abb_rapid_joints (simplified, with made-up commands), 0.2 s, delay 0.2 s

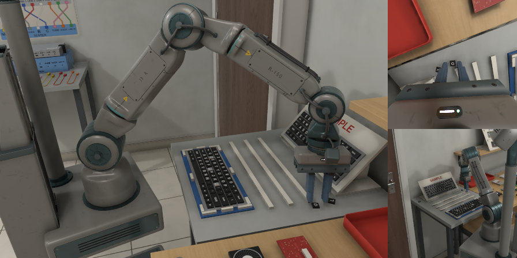R joints 21 35 -26 90 10 56 72, 479 -367 32, -5 -9 -99, -87 50 0, 24. Torso joints 346. Base. Camera -25 -799 518, 37 82 -44, 90 -43 -5
MoveAbsJ [21.2,35.2,-25.6,90.3,10.5,56.2,71.9], v10, fine, tool0;
g_MoveTo 23.5;
Set_torso [345.8];
Set_base [0.0,0.0,0.0];

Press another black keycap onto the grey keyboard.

MoveAbsJ [21.6,36.5,-25.2,91.3,11.1,54.0,71.4], v40, fine, tool0;
